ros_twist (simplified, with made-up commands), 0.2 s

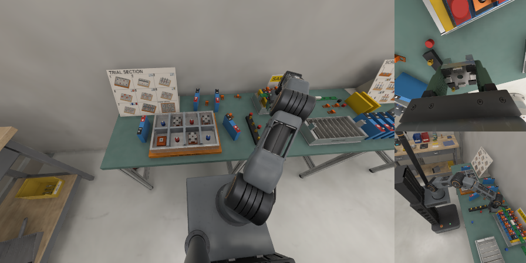R 552 -355 135, 1 -2 -100, -24 -97 1, 54. Base. Head -5 56. Camera 11 160 718, 56 -5 -83, -9 -100 0

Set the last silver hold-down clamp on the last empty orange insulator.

twist: {linear: {x: -0.041, y: 0.214, z: 0.060}, angular: {x: 0.01, y: 0.01, z: -0.43}}
gripper: {position: 0.044}
cmd_vel: {linear: {x: 0.000, y: 0.000}, angular: {z: 0.00}}
head: {pan: 0.00, tilt: 0.00}
